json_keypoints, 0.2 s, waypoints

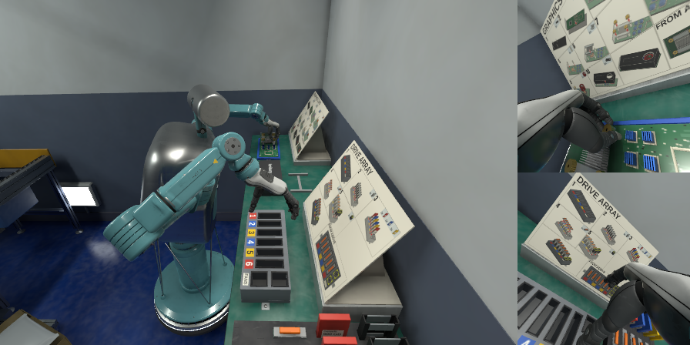R 339 -419 241, 0 0 -100, 94 -35 0, 96, tips 15 -12 123, 21 106 124, 4 106 125. L 540 468 60, 4 3 -100, -89 -45 -5, 11, tips 19 -33 124, 25 -59 125, 5 -60 124. Base. Camera 221 -966 701, 13 85 -52, 99 -17 -3
{"right": {"points": [338.8, -419.4, 360.7, 284.6, -399.2, 240.6, 393.4, -439.6, 240.8], "thumb": [15.0, -12.0, 123.1], "index": [21.2, 105.7, 124.2], "middle": [4.0, 106.3, 125.3]}, "left": {"points": [535.7, 465.2, 179.6, 526.3, 461.3, 59.0, 554.4, 475.3, 60.4], "thumb": [18.9, -33.3, 123.8], "index": [24.9, -59.2, 125.4], "middle": [4.9, -60.0, 124.5]}, "base": [0.0, 0.0, 0.000]}

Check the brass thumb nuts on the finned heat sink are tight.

{"right": {"points": [339.0, -419.3, 360.7, 284.8, -399.2, 240.6, 393.5, -439.6, 240.8], "index": [21.2, 105.6, 124.3]}, "left": {"points": [534.3, 468.3, 179.7, 530.6, 467.5, 59.3, 550.2, 471.4, 60.3], "thumb": [17.6, -57.9, 113.9], "index": [20.9, -45.2, 120.4], "middle": [5.2, -49.7, 119.6]}}
